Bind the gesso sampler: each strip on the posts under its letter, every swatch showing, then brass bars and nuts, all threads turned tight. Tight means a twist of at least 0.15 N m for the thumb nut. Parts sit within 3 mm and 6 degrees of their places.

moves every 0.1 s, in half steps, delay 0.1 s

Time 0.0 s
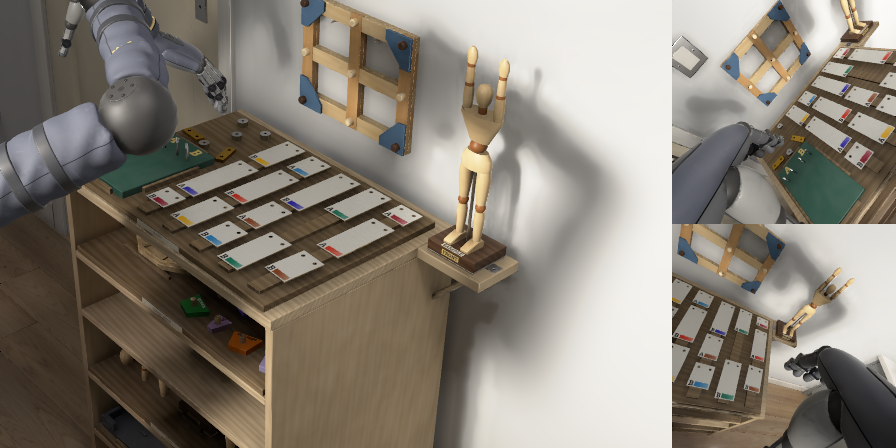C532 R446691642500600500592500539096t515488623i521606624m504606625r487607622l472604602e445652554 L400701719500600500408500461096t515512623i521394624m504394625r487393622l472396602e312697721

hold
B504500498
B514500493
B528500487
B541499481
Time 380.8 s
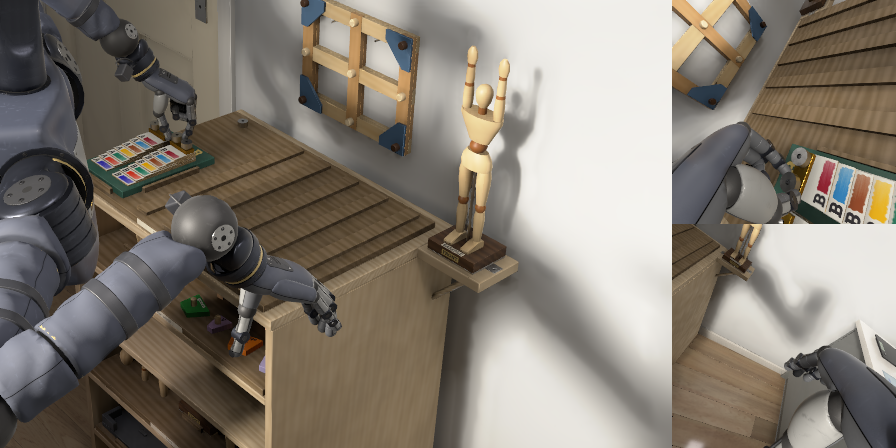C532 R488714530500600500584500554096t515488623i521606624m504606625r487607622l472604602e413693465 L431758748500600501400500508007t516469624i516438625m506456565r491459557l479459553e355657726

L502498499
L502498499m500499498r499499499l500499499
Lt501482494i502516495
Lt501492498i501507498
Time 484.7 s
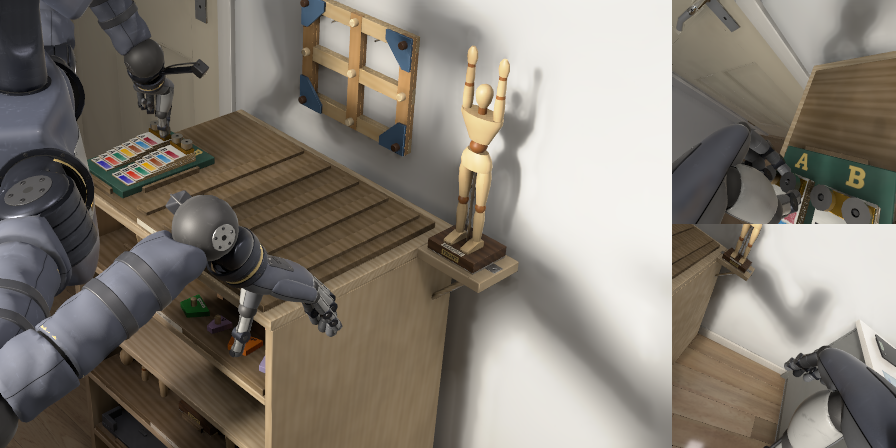C532 R489714530500600500584500554096t515488623i521606624m504606625r487607622l472604602e414693465 L423759756500600500495500400008t515469624i516438625m507456572r490460564l479461557e381642725

L502498501499604498500t502480493m500500497r500500497
L502498501499610498500m500500497l500500498
L502498499500610500500m500500497r500500497l500500498
L502500499500610500500
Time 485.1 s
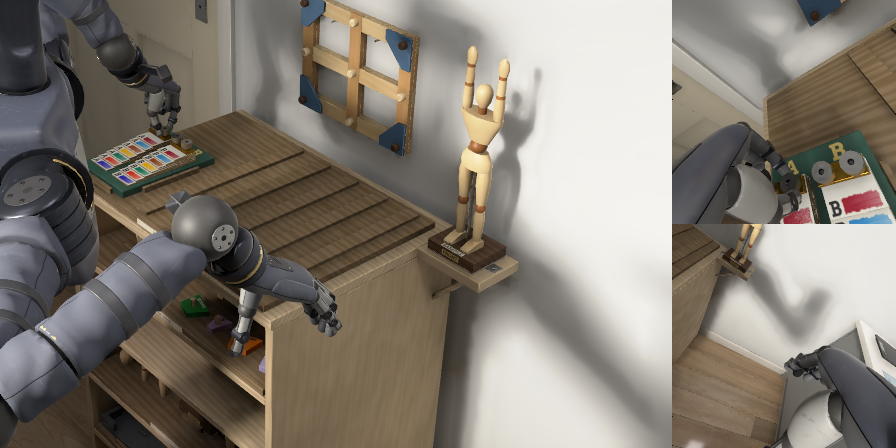C532 R489714530500600500584500554096t515488623i521606624m504606625r487607622l472604602e414693465 L423759756500600500421500439007t516469624i515439625m507456568r490460560l479460554e363645723

L501500498500610500500m500500497r500499497l500499498
L501500498500608500500e441586511
L501500498499576498500t500481494i503519493m500500497l500499498
L501498498499532498500r500499499
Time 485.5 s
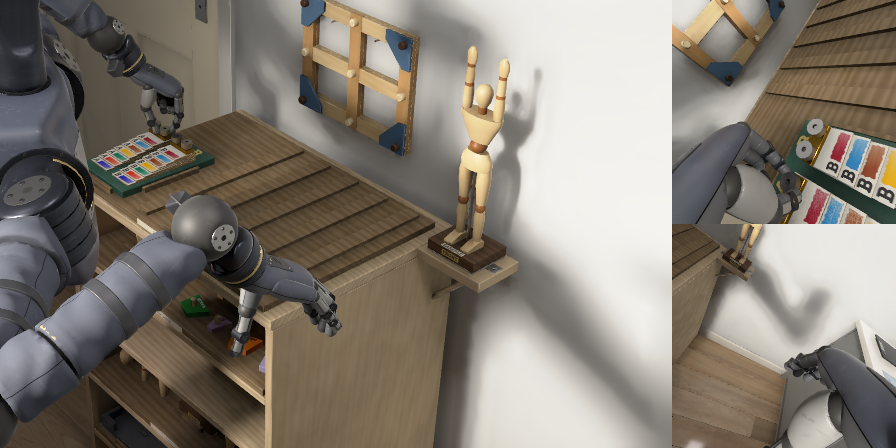C532 R489714530500600500584500554096t515488623i521606624m504606625r487607622l472604602e413692465 L424759756500600500400500503007t517469624i515439625m507456565r490459557l478459552e350661725

L501498498500508500500
hold
Lt500482494i503517494m500499499r500499499
Lt500492498i501508498
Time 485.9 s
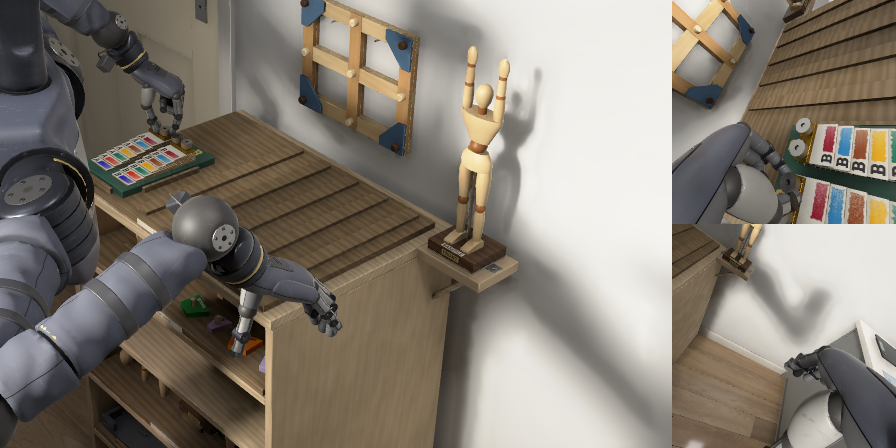C532 R489714530500600500584500554096t515488623i521606624m504606625r487607622l472604602e413693465 L424759756500600500401500511007t516469624i515439625m507456563r490458557l478459551e350662725

L500500500498496501500t501500500i500499500m500500501r500501500
L500500500498464501500t501502500i500498500m500501501r500501501
L500500500500422500500t500503500i500498500
L500498500500398500500t500503500i500497500
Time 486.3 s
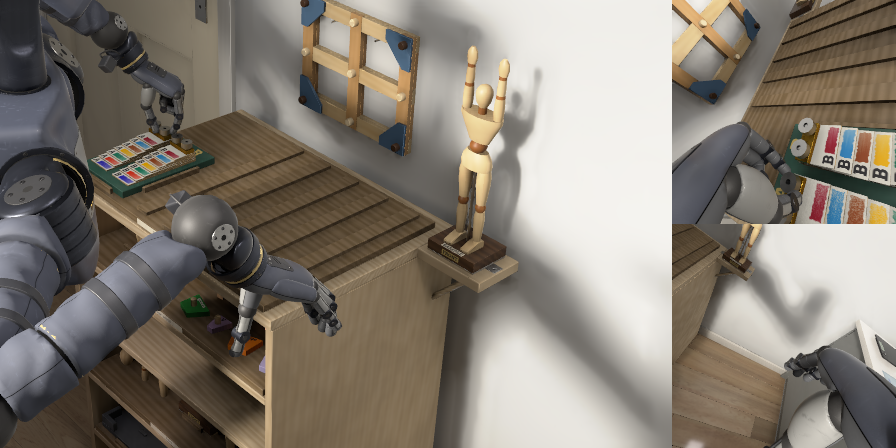C532 R489714530500600500584500554096t515488623i521606624m504606625r487607622l472604602e413692465 L424759756500600499400500492011t516472624i515436626m507456564r490459557l478459551e352656724

L502498499500394500500
L502500499502394499500t500501500i500498500m500500502r500500502l500501501e595438503
L501500502502392499500m500501506l500501504
L494502502501418502500m500500506r500501505l500501503
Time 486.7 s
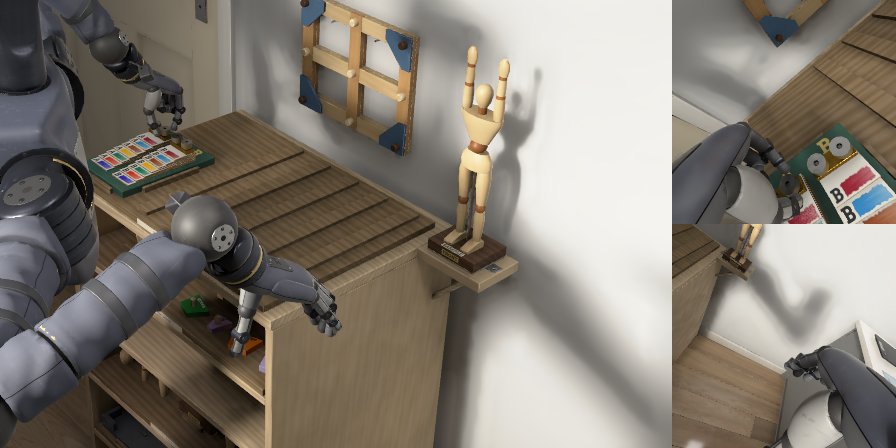C532 R489714530500600500584500554096t515488623i521606624m504606625r487607622l472604602e413693465 L424759756501600500437500423014t516474624i515433626m507456565r490459558l478459552e371642724

L494502500501464502500m500500502
L496500501501492502500m499500502r500500504l501502503
Lt499500500m499500502r500499503
Lr500500502l501501503
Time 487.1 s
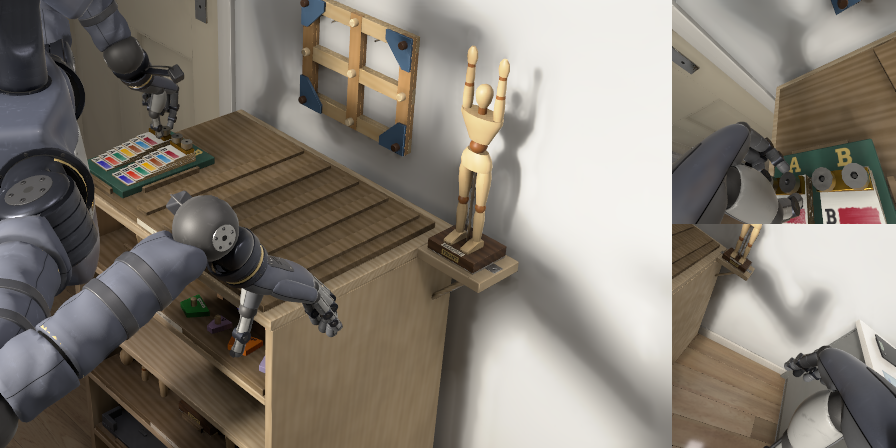C532 R489714530500600500584500554096t515488623i521606624m504606625r487607622l472604602e413693465 L423759756500600500459500409015t516474624i515433626m506457570r490459564l479461557e375641724

Lm500500502r500500502
Lm500500502l500500502
Lm500500502
L501500502m500500502l500499501
hold
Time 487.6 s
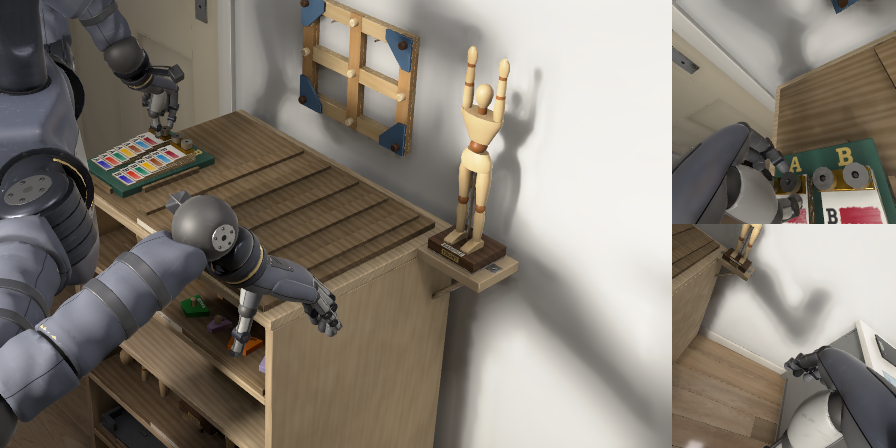C532 R489714530500600500584500554096t515488623i521606624m504606625r487607622l472604602e413693465 L423759756500600500459500409015t515474624i515433626m506457573r490459566l479461559e375641724

hold
Lt500499500i500502500
Lt500495500i500506500
hold
L500500500499502498500t500499500i500506500
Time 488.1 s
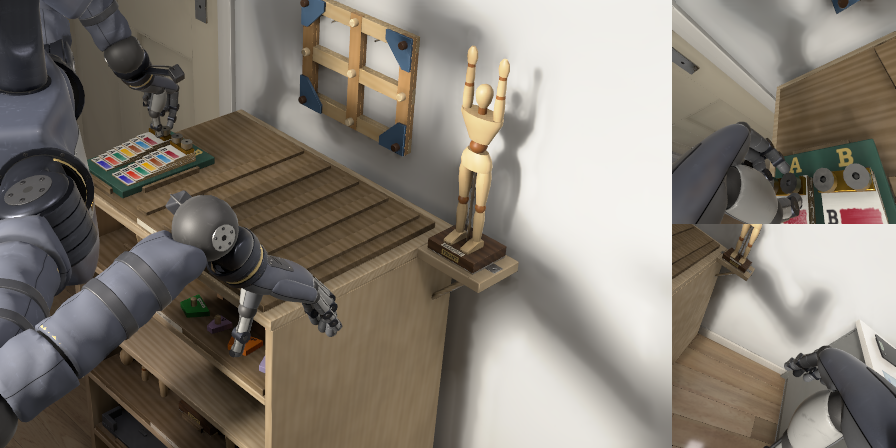C532 R489714530500600500584500554096t515488623i521606624m504606625r487607622l472604602e413693465 L423759756500600500459500409010t515472625i515437626m506457574r490459566l479461559e375641724

Lt500496499i500505499
L500500500500502500500t501488497i502512496m500500498r500500498l500500498
L500500500500508500500t502480494i503518493m500500497r500500497
L502500501500546500500t501485496i502513495m500500497l501500497
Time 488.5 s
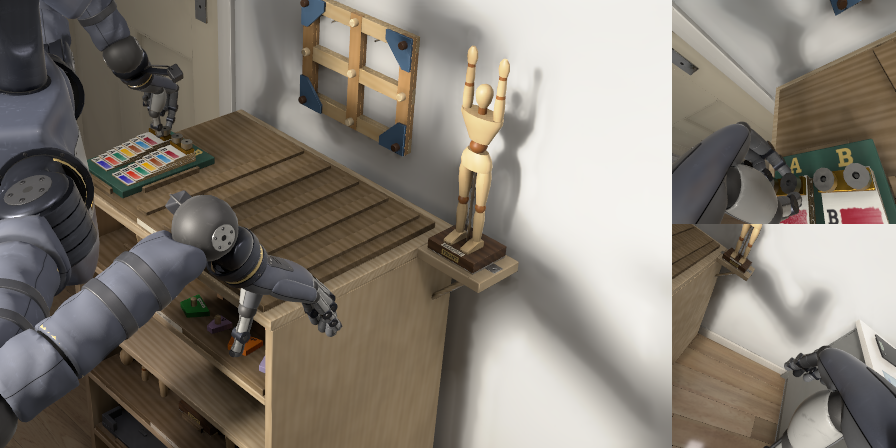C532 R489714530500600500584500554096t515488623i521606624m504606625r487607622l472604602e413693465 L423759756500600500457500410009t515471624i515439626m506457573r490459564l479461558e374641724

L504498501500588500500t501489497i502509497m500500497r500500497
L500498500500606500500t502487497i502509497m500500497l501499498
L500500500500610500500t502485496i502511496m500500497r499500497l500500498
L499500498500610500500t502483495i502514495m500500497r499500497l500500498
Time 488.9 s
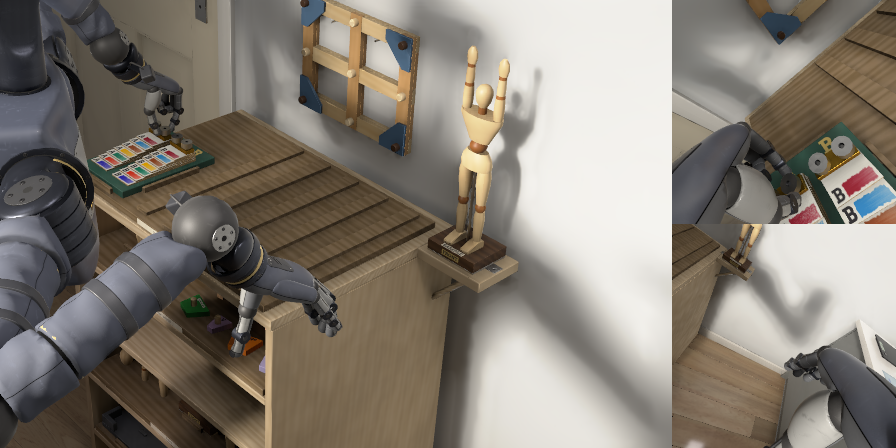C532 R488714530500600500584500554096t515488623i521606624m504606625r487607622l472604602e413693465 L424759756500600500407500462009t515471624i516439625m506456569r490459561l479460555e357651723

L499500498500602500500t501482494i502516494m500500497l500500498
L500500500499564498500t502481494i503518493m500500497r500499497l500499498
Li503519493m500500497l500499498e493522504
Lt501481494
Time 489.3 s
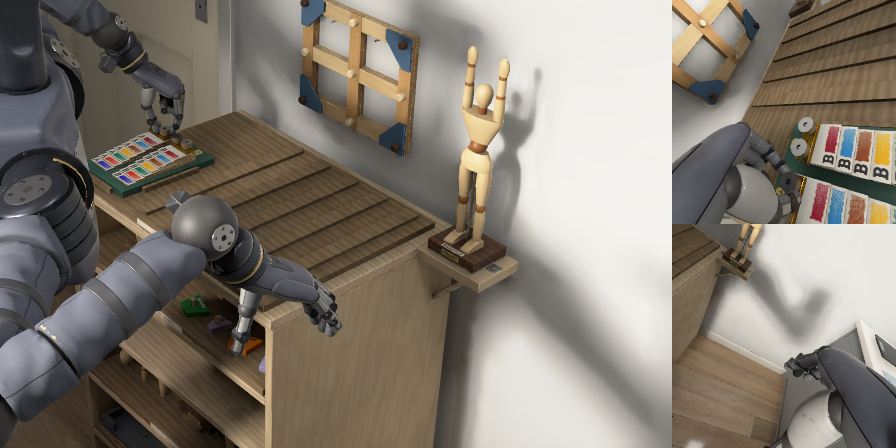C532 R489714530500600500584500554096t515488623i521606624m504606625r487607622l472604602e413693465 L424759756500600500401500511008t516470624i516439625m506456565r490459558l478460553e351661725

L499498498500500500500m500499498r500499499l500499499
Lt501486496i502514495m500499499
L500500500t501495499i501505499m500500501
L500500500500490500500t500501500i500499500r500501500l500501501
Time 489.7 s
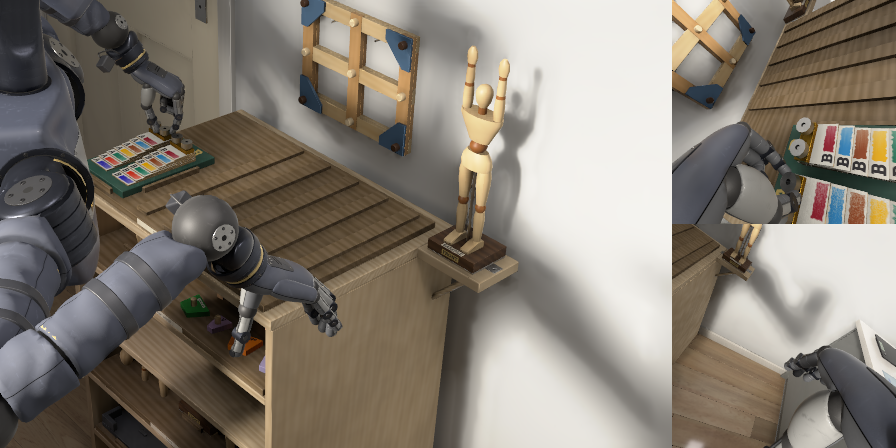C532 R489714530500600500584500554096t515488623i521606624m504606625r487607622l472604602e414693465 L424759756500600500401500510009t515471624i516438626m507456564r490458556l478459551e351662725

L500500500500452500500t500502500i500498500
L500500500500412500500t501503500i500497500
L500498500500396500500t501503500
L500498500500394500500t500501500
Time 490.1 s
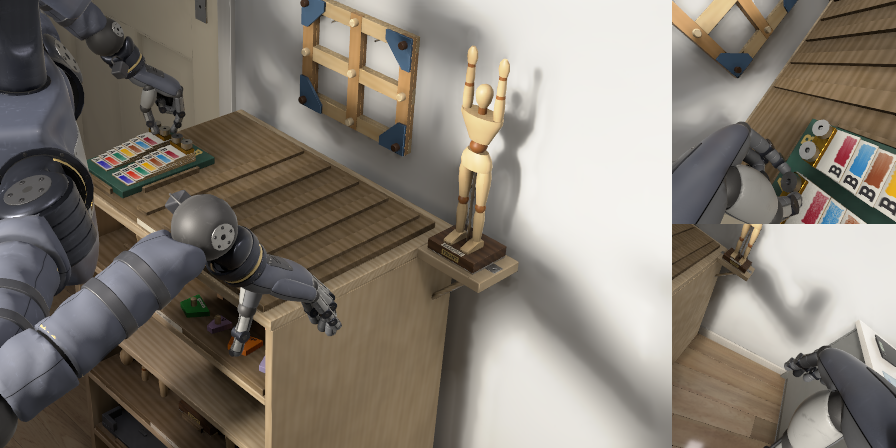C532 R488714530500600500584500554096t515488623i521606624m504606625r487607622l472604602e414693465 L423759756500600500409500457013t516473624i516435626m506456564r490459557l478460552e357650723

L502500499500392500500i500498500m500500502r500500502l501500502
L498502501500396500500t499500500m500502504r500501506e604460507
L496502499501432502500m500501507l501501505
L496502501501474502500i499499500r500500503
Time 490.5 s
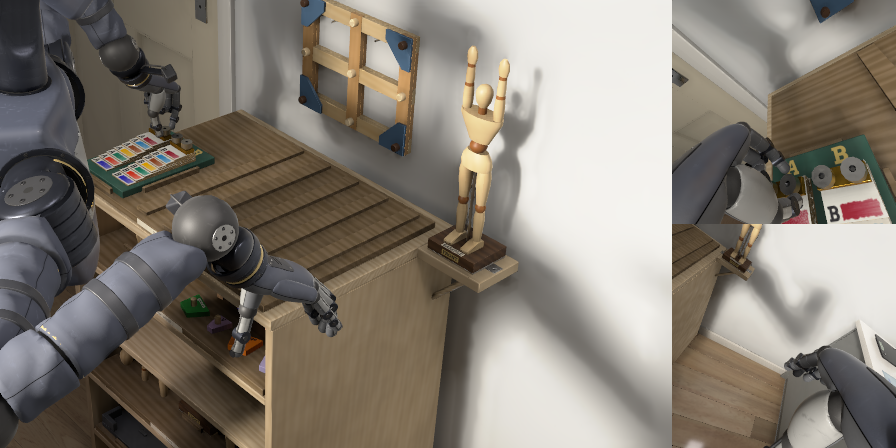C532 R489714530500600500584500554096t515488623i521606624m504606625r487607622l472604602e414693465 L424759756500600500458500409014t515474624i516433626m507458569r490460562l479460555e377640724

Lm500499504r500500502l500501504
L498500501m500500502r500500502l500500502
Lt500497500i500504500m500499503r500500503l500500502
Lt500495500i500506500
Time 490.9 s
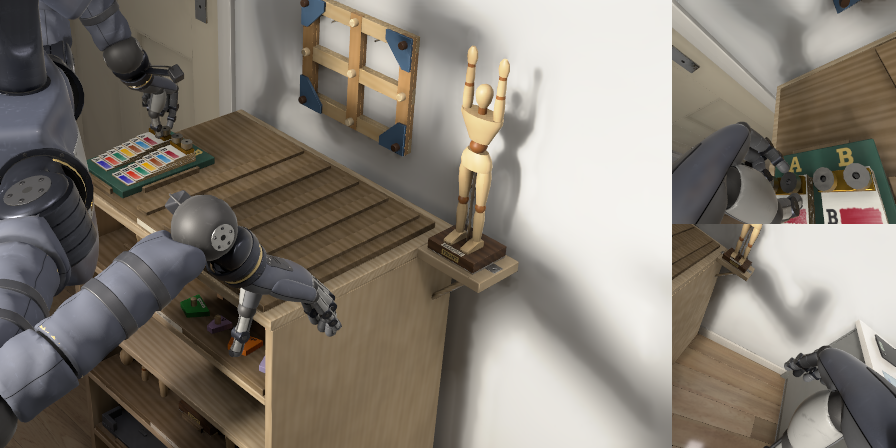C532 R489714530500600500584500554096t515488623i521606624m504606625r487607622l472604602e414693465 L423759756500600500460500409014t515473624i515433626m507457573r490460565l478461559e377640724

L500500500500502500500t500495500
Lt500498499i500503499m499500500
L501500502500502500500t500494498i501507498m500500498r500500499l501500498
L501500502t501489497i502511496m500500497r500500497
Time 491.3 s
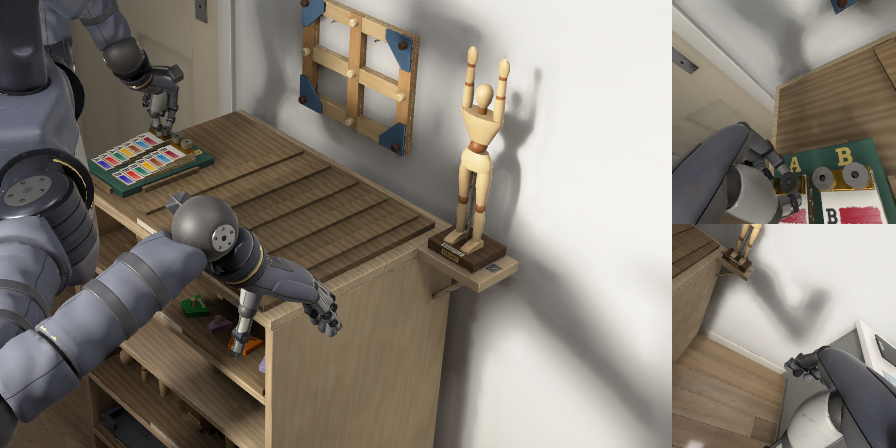C532 R489714530500600500584500554096t515488623i521606624m504606625r487607622l472604602e414693465 L423759756500600500458500409010t515471624i515437625m506456574r490460566l479461559e377641724

L500498500500506500500t501488497i502511497m500500497l501500497
L502498501500542500500t502486496i502511496m500500497r500500497
L502498501501584498500m500500497r500500497l500500497
L500498500501604498500t501485496i501511497m500500497r500500497
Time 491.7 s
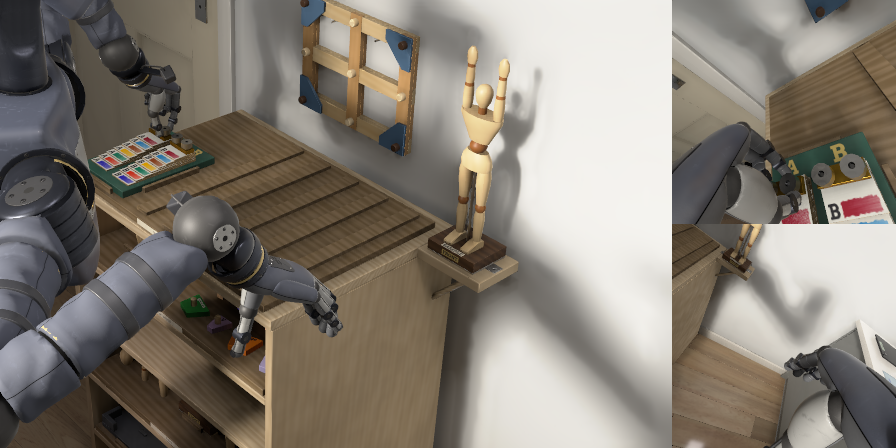C532 R489714529500600500584500554096t515488623i521606624m504606625r487607622l472604602e414693465 L424759756501600500425500434008t516471624i516439625m506456570r490460561l479461555e368643723

L498500501500606500500m500500497r500500497l500500498
L500500500501608502500m500500497r500499497l500499498e422578504
L500500500501606502500t499486496i502512496m500500497l500499498
L501500502500574500500
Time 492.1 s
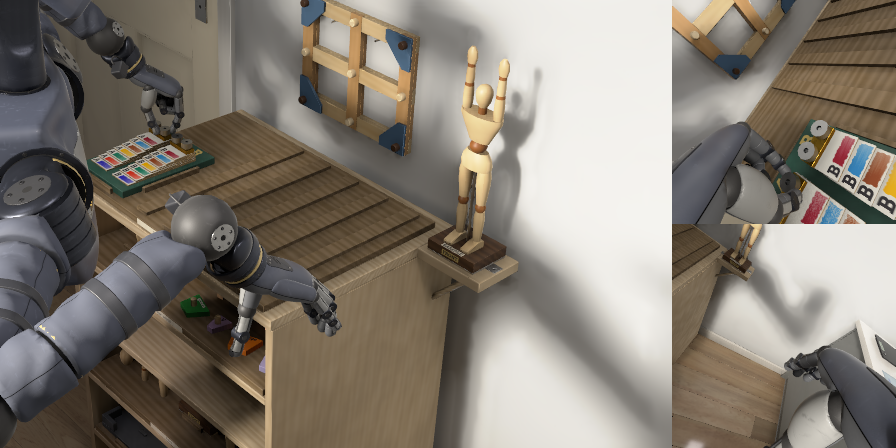C532 R489714530500600500584500554096t515488623i521606624m504606625r487607622l472604602e413692465 L424759756500600500400500504008t517469624i515438625m507456566r490459558l479460553e351659724

L501500502499530498500t498487496m500500497r499499498l500499498
hold
hold
Lt498489497i502511497m500499499r500499500
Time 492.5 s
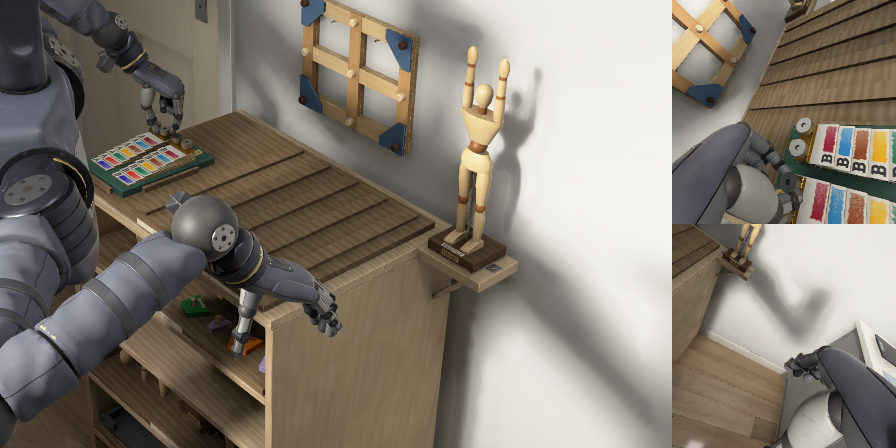C532 R489714529500600500584500554096t515488623i521606624m504606625r487607622l472604602e413692465 L424759756500600500401500510008t517469624i515438625m507456563r490459556l478459551e351662725

L501500502500492500500t499495499i501505499
L501500502501454502500t500501500i500499500m500500501r500500501
L500500500501412502500t500502500i500498500r500501500
L500500500500392500500t500502500i499497500
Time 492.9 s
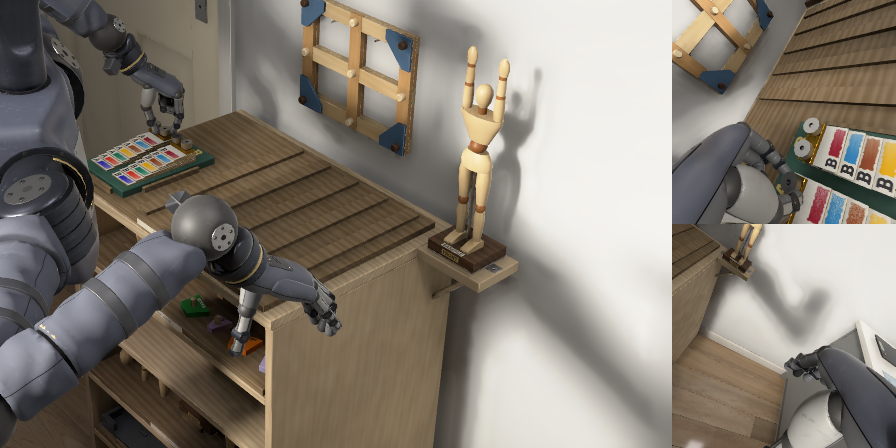C532 R488714530500600500584500554096t515488623i521606624m504606625r487607622l472604602e413692465 L423759756500600500406500466012t517472625i516436626m507455564r490459557l478459551e354654724

L500498500499390498500t501502500i500498500
L500500500499390498500
L500502500500390500500
L498502501501390502500e596482509
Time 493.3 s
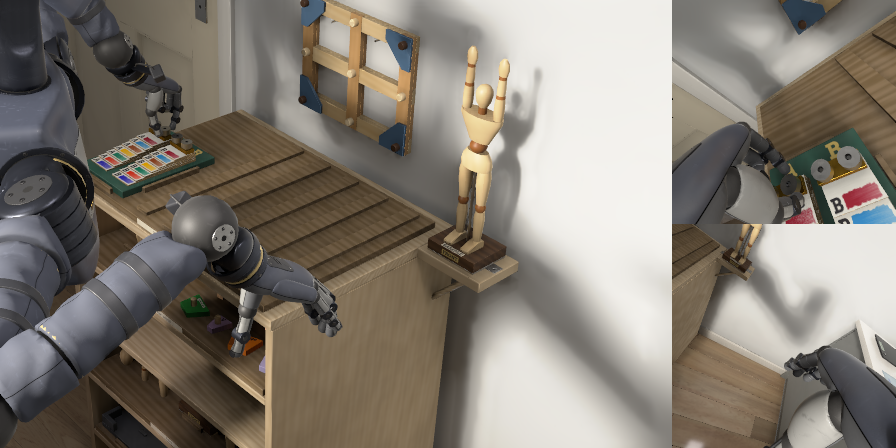C532 R489714530500600500584500554096t515488623i521606624m504606625r487607622l472604602e413692465 L424759756501600499452500412014t518474625i516434626m507455564r490459556l478459551e374641724

L496502499501398502500
L496500499501436502500t499500500i500499500m500501504r500501502l501502502
L498500499t498500500m500500506r500501506l500502505
hold
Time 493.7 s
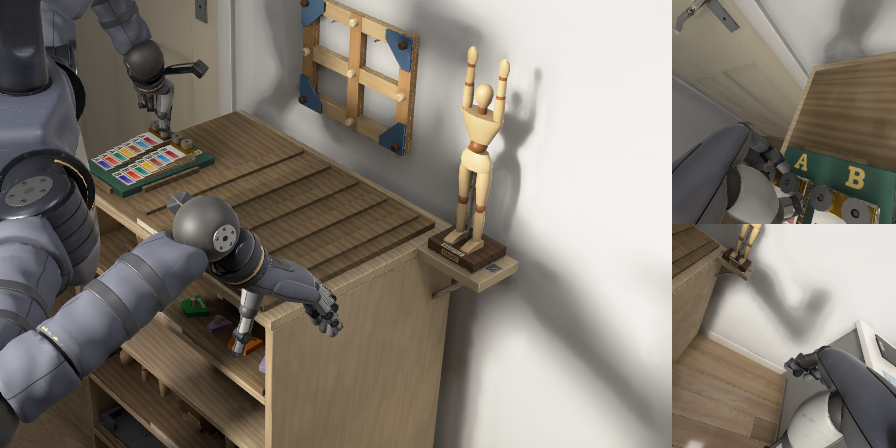C532 R489714530500600500584500554096t515488623i521606624m504606625r487607622l472604602e414693465 L423759756500600500500500400014t517474625i516433626m507456568r490460559l479461553e384642726

L498500501500500500500t498500500i499499500m500499504l500500503
Lt499495500i500505500m499501505r500500505l501500504
Lt499496499i500503499r500500504
Lt500492498i501508498m500501501r500499501l501500501
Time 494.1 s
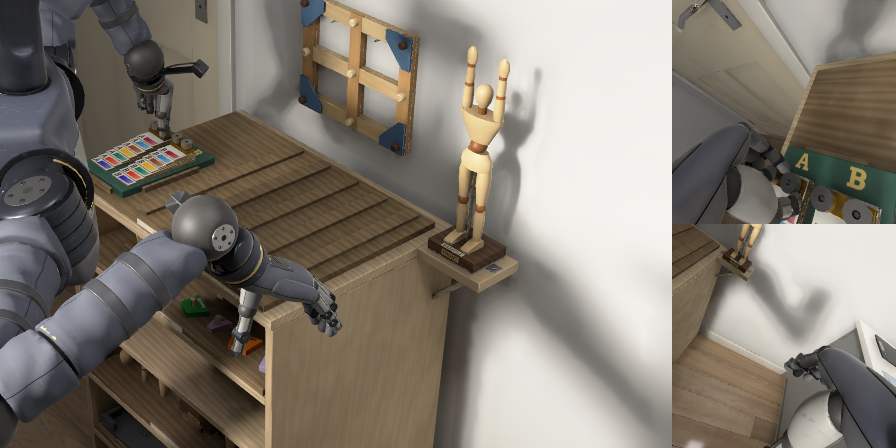C532 R489714530500600500584500554096t515488623i521606624m504606625r487607622l472604602e414693465 L423759756500600500500500400010t515471625i515436625m506457574r490460565l479461559e383642726

L500500500500502500500t500498499i500502499m500500501r500499501l500500501
Lt501493499i501507499m500500499r500500499l500500499
L500500500500502500500t501488497i501511497m500500497r500500497l500500498
L500500500500508500500t501486496i502513496
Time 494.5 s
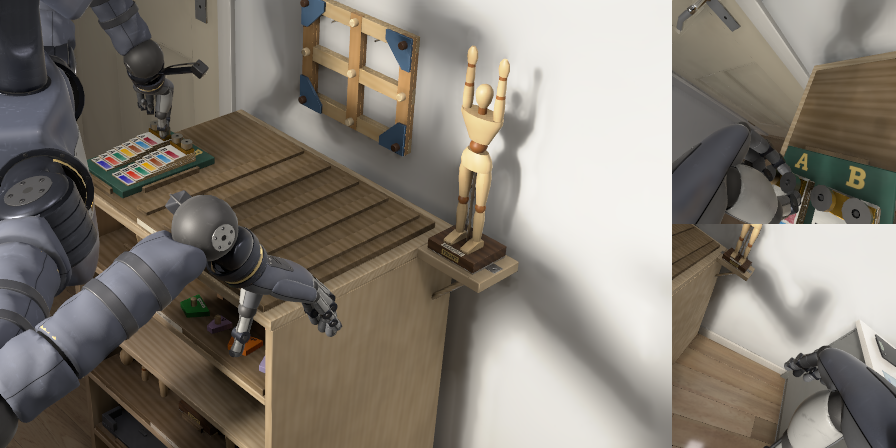C532 R489714530500600500584500554096t515488623i521606624m504606625r487607622l472604602e414693465 L423759756500600500499500400008t515470624i516438625m506457572r490460564l479461558e383642726

L501500502500538500500t501486496i502513496m500500497r500500497l501499497
L501498502500570500500m500500497r500500497e464490490
L501498502500586500500m500500497l501499498
L502500501500588500500m500500497r500500497l500500498
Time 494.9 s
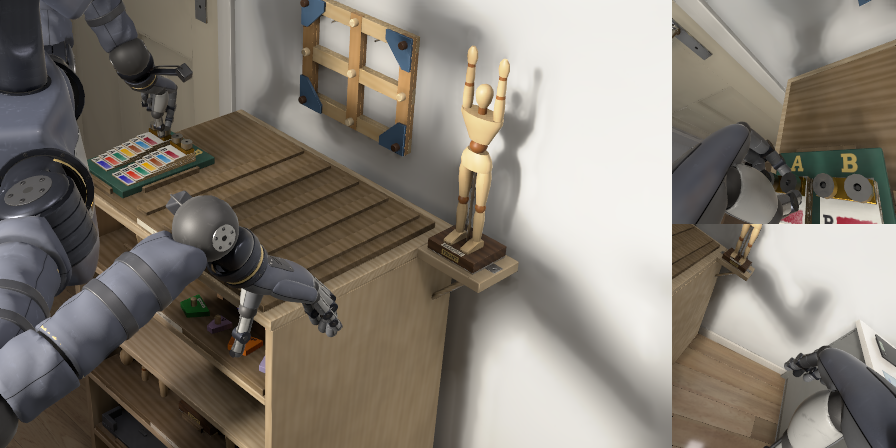C532 R489714530500600500584500554096t515488623i521606624m504606625r487607622l472604602e413692465 L423759756500600500456500410007t517470624i516439625m506457569r490460561l479460555e376641724

L502498501500590500500
L502498499500590500500t498486496m500500497r500499497l500500498
L502500499500588500500
L499500498499582498500
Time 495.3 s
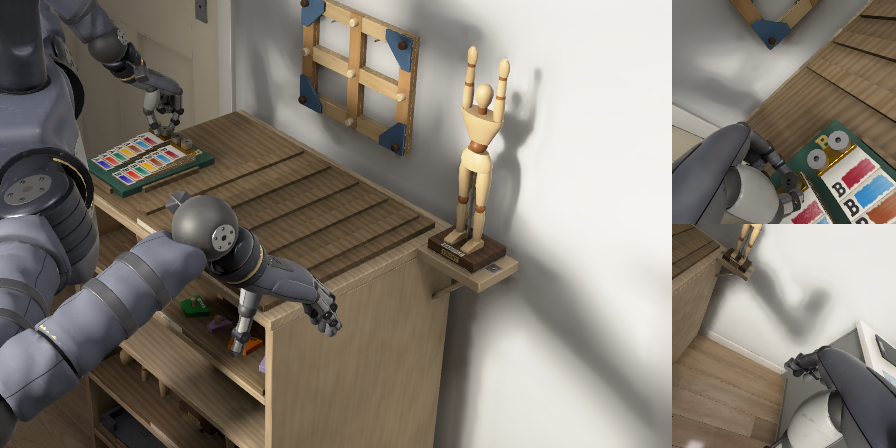C532 R489714530500600500584500554096t515488623i521606624m504606625r487607622l472604602e413692465 L423759756500600500410500457008t519470624i515439625m506457565r490459557l479460552e358649723

L499500498499552498500t494486496m500499498r499499499l500499499
L501500498500520500500
hold
Lt492488496i503514495m500499499r500499499l500499499
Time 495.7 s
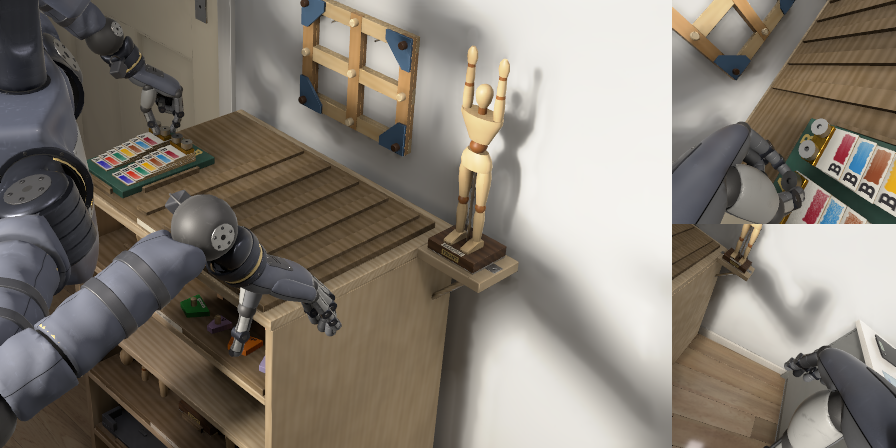C532 R489714530500600500584500554096t515488623i521606624m504606625r487607622l472604602e413692465 L423759756500600501402500479008t520469624i515438625m507456563r490458557l478459551e352655723

Lt494491497i502511497
Lt498497499i501504499l501500500
Lt500501500i500499500m500501501r500501501l500501501
Lt500502500i500498500
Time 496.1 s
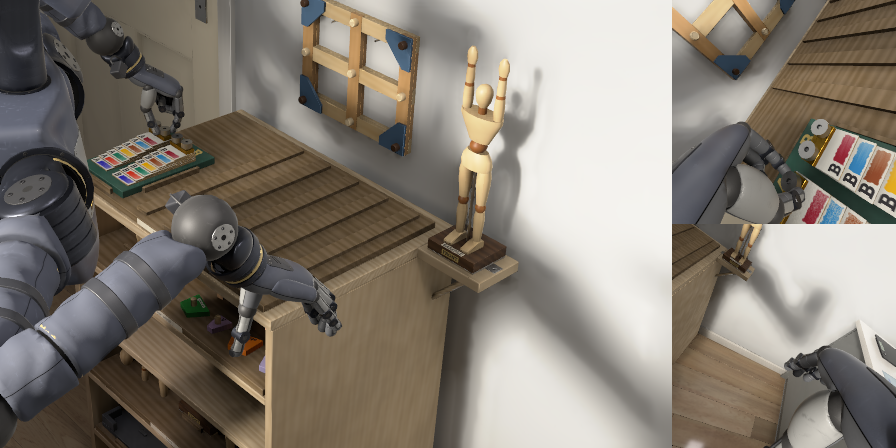C532 R489714530500600500584500554096t515488623i521606624m504606625r487607622l472604602e413692465 L423759756500600500402500479010t521470624i515436625m507455563r490458557l478459551e352655723

Lt500503500i500497500
Lt500504500i500496500
Lt498504500i500496500m500502503r500501502l500500502
Lt496503500m500501507r500501506l501501503
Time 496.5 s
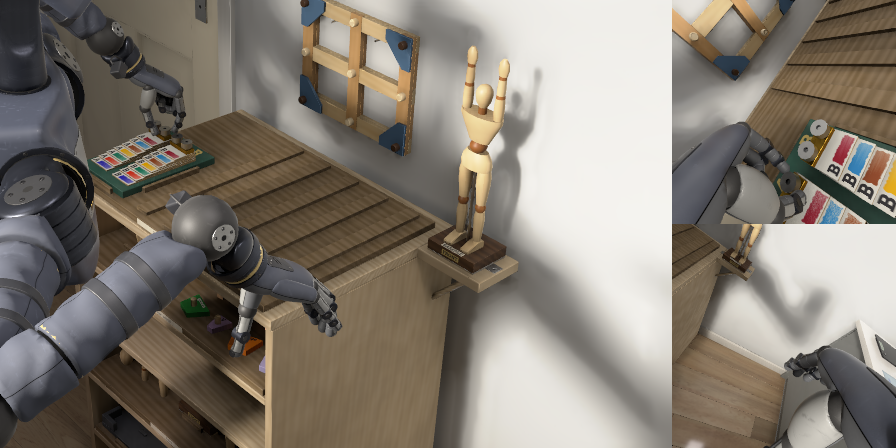C532 R489714530500600500584500554096t515488623i521606624m504606625r487607622l472604602e413692465 L423759756500600500402500479015t520474624i515432625m507456564r490459557l478459552e352655723

Lt496501500m500500508
Lt497501500m500499506l501502503
Lr500500502l501502503
L500498500t499500500m500500502r500500502
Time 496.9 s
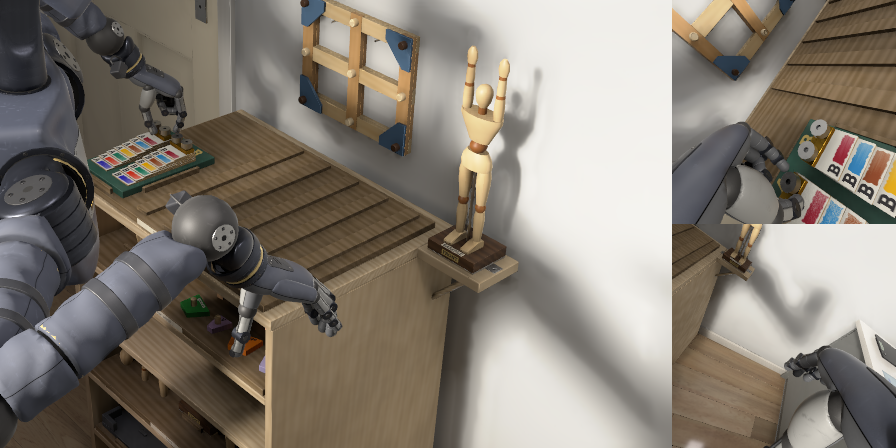C532 R489714530500600500584500554096t515488623i521606624m504606625r487607622l472604602e413692465 L423759756500600500402500479017t516476624i515431625m507457573r490460563l479461556e352655723

Lt499500500r500500502l500500502
L500498500r500500502
hold
Ll500499501
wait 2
L500496500
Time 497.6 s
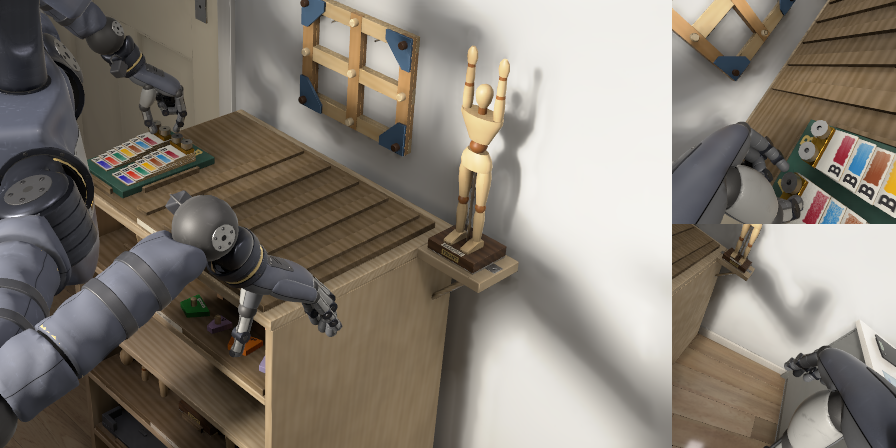C532 R489714530500600500584500554096t515488623i521606624m504606625r487607622l472604602e413692465 L424759756500600500402500479017t515476624i515431625m507457574r490460566l478461559e352655723

L500492500
L500490500500498500500
L500488500500494500500
L500484500500480500500
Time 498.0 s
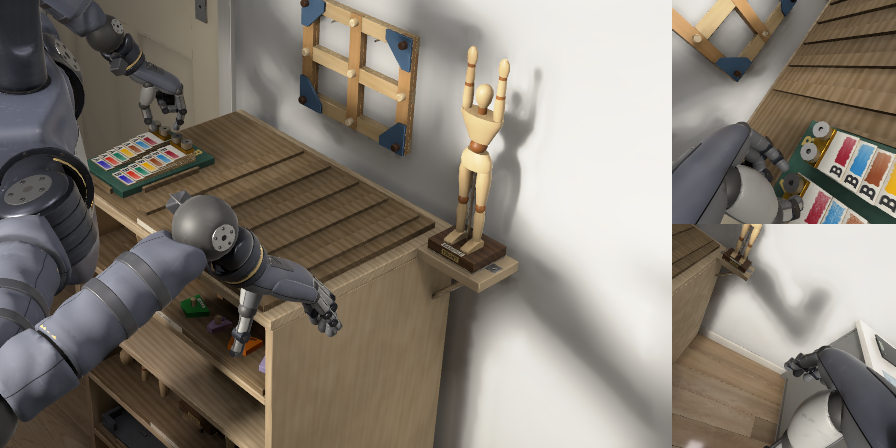C532 R489714530500600500584500554096t515488623i521606624m504606625r487607622l472604602e413692465 L423757756500600500403500478017t515476624i515431625m507457574r490460566l478461559e353653722

L500482500500464500500
L497480503500450500500
L492480507500438500500
L489484512500430500500
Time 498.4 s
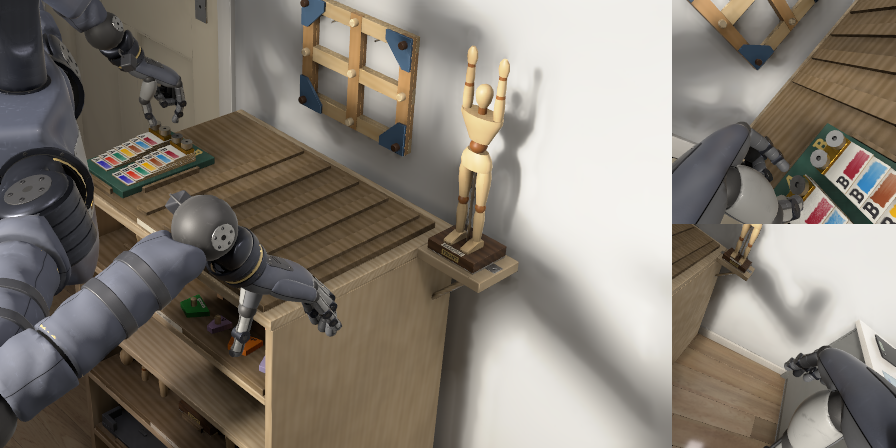C532 R489714530500600500584500554096t515488623i521606624m504606625r487607622l472604602e413692465 L423753757500600500414500450017t515476624i515431625m507457574r490460566l478461559e361641720

L487490514500428500500e583448490
L486496515500428500500e590458492
L487498514500430500500e580472495
L489498512500438500500e556486498
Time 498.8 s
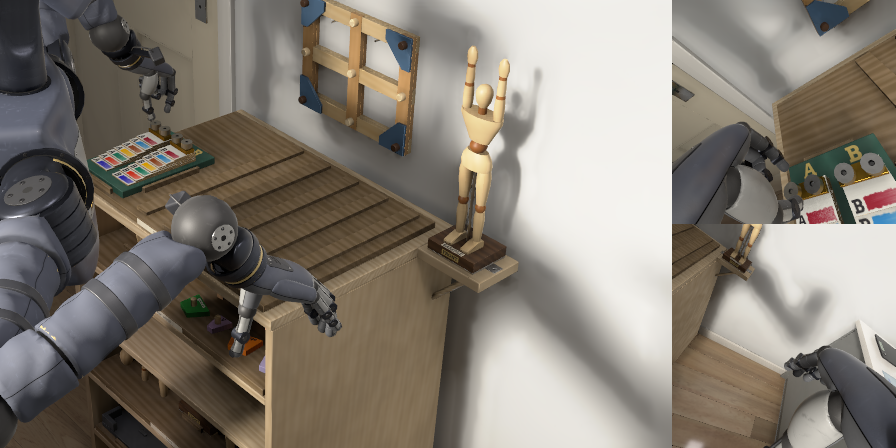C532 R489714530500600500584500554096t515488623i521606624m504606625r487607622l472604602e414693465 L420751760500600500458500409017t515476624i515431625m507457574r490460566l478461559e379632718

L490498509500448500500e532494501
L490500507500466500500e516500504
L493500506500482500500e505502503
L497500503500492500500e499502502
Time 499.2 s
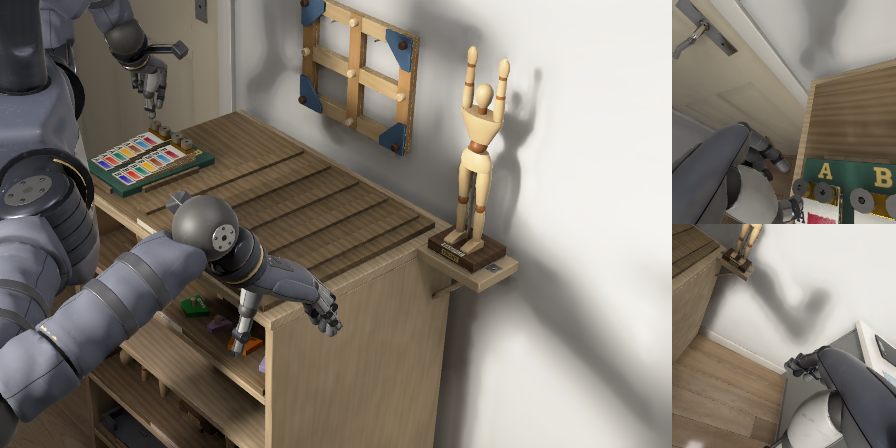C532 R489714530500600500584500554096t515488623i521606624m504606625r487607622l472604602e414693465 L418751762500600500484500401017t515476624i515431625m507457574r490460566l478461559e383632718

Le498502501
L500500500
hold
hold
Lt500504501i500494501m499500505
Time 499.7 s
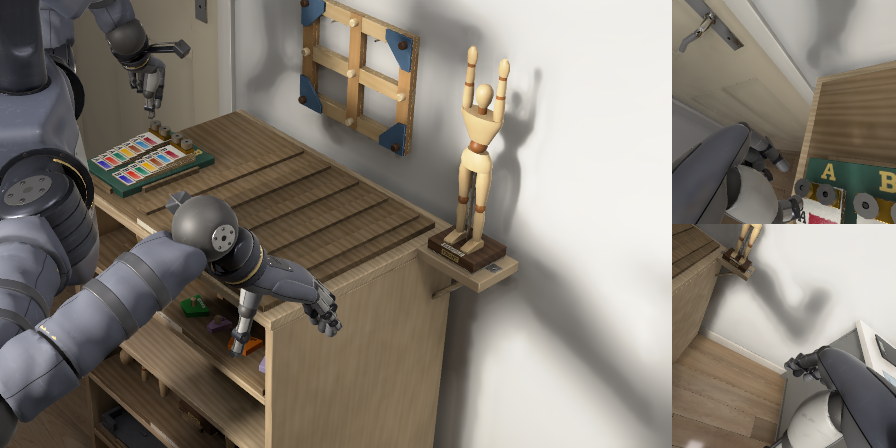C532 R489714530500600500584500554096t515488623i521606624m504606625r487607622l472604602e414693465 L418751762500600500486500401017t515476624i515431625m507457574r490460566l478461559e383632718

Lt500515502i500485502m498495523
Lt500527501i503473501m497472544
Lt500530498i506472498m501448543
Lt500521496m501449525
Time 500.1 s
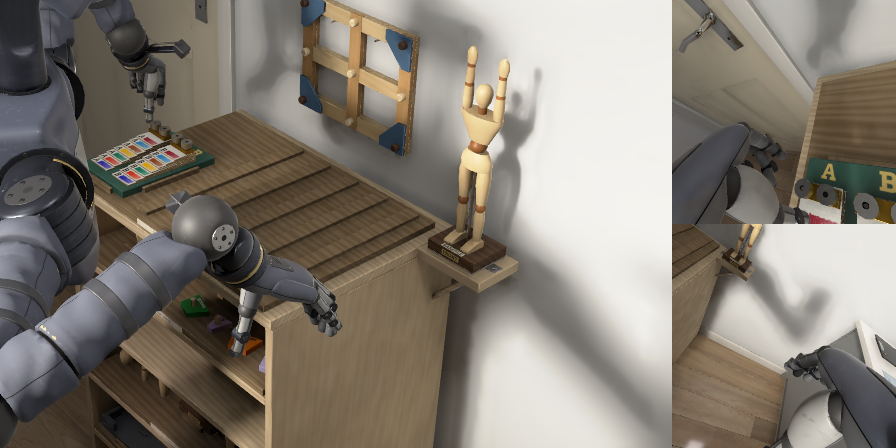C532 R489714530500600500584500554096t515488623i521606624m504606625r487607622l472604602e414693465 L418751762500600500486500401070t515502626i519403627m505431619r490460566l478461559e383632718

Li505492498m501464506
Lt500504499i503496499m501483500
hold
Lt500490502i501505501m500505500
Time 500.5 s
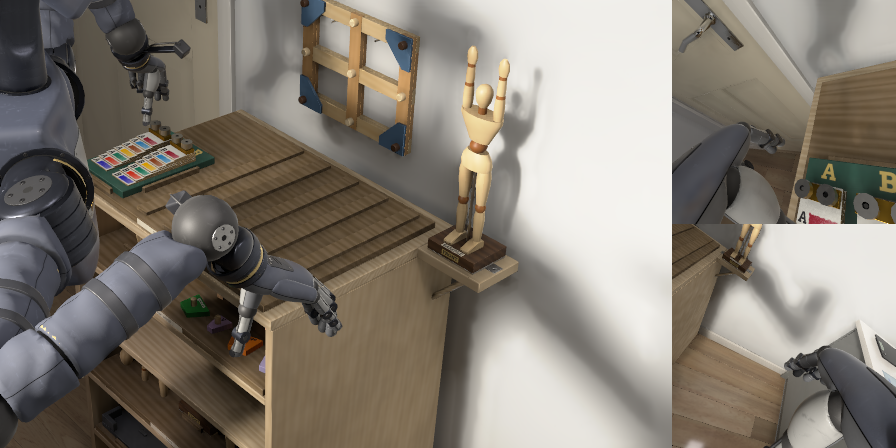C532 R489714530500600500584500554096t515488623i521606624m504606625r487607622l472604602e414693465 L418751762500600500486500401096t515512623i523395625m506394625r490460566l478461559e383632718

Lt500486502i500512501m500512500
L500502500t500486501i500512501m500512500
Lt500490500i500510500m500512500
Lt500491500i500510500m500512500
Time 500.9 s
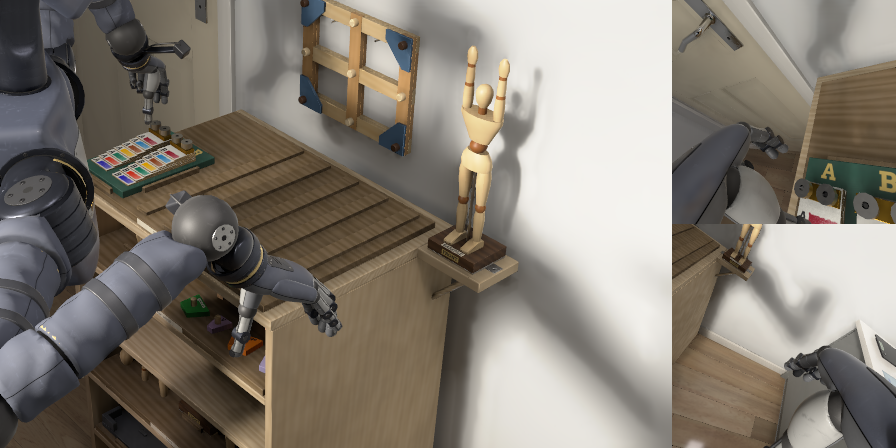C532 R489714530500600500584500554096t515488623i521606624m504606625r487607622l472604602e414693465 L418751762500600500486500401073t515496625i523409626m506408625r490460566l478461559e383632718

Lt500490500i500509500m500512500
Lt500490500i500509500m500512500
Lt500491500i500510500m500512500
Lt500491500i500511500m500507500
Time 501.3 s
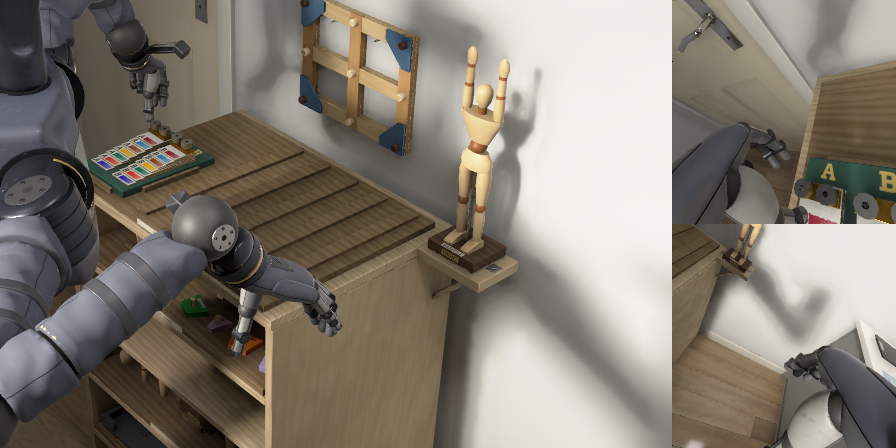C532 R489714530500600500584500554096t515488623i521606624m504606625r487607622l472604602e414693465 L418751762500600500486500401047t515484625i523421626m506424626r490460566l478461559e383632718

Lt500492500i500506500m500505500
Lt500497500i500505500m500504500
Lt500499499i500503499m500501499
Lt500493498i500506499m500504499r500500499
Lt500498500i500501500m500501500r500500501
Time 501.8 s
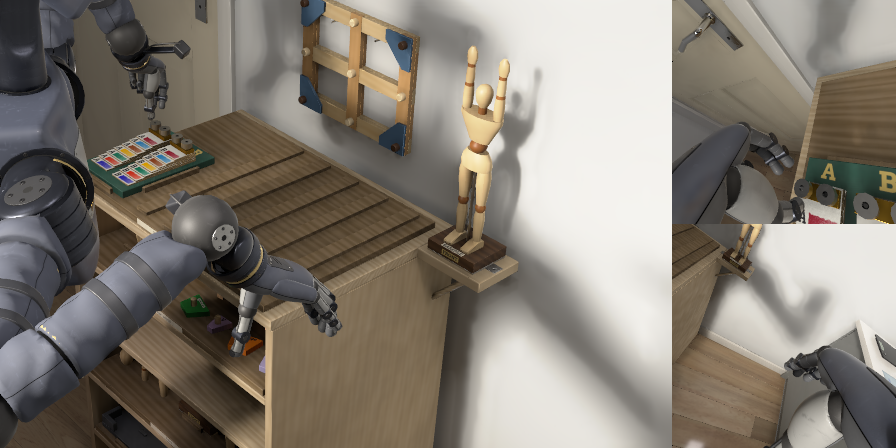C532 R489714530500600500584500554096t515488623i521606624m504606625r487607622l472604602e414693465 L418751762500600500486500401033t515478624i523430625m506430625r490460566l478461559e383632718

L500502500
L500504500
L500504500
L500504500r500500499
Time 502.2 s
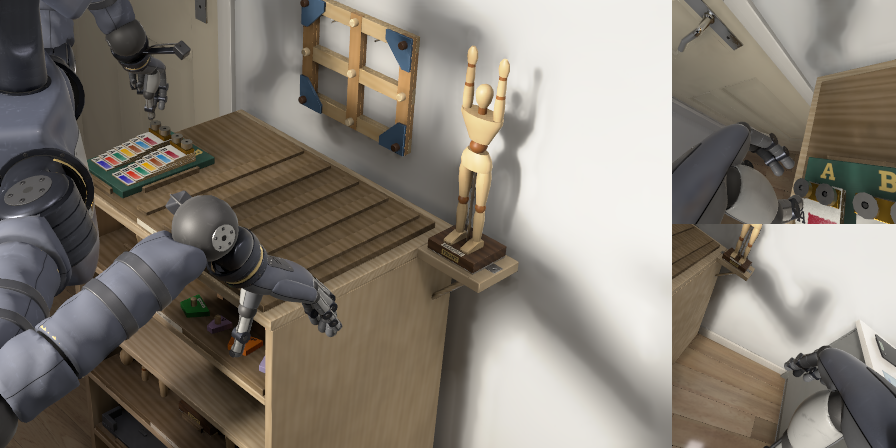C532 R489714530500600500584500554096t515488623i521606624m504606625r487607622l472604602e414693465 L418752762500600500486500401030t515476625i523431626m506431625r490460567l478461559e382633719

L500504500
L500506500
L500506500
L500504500
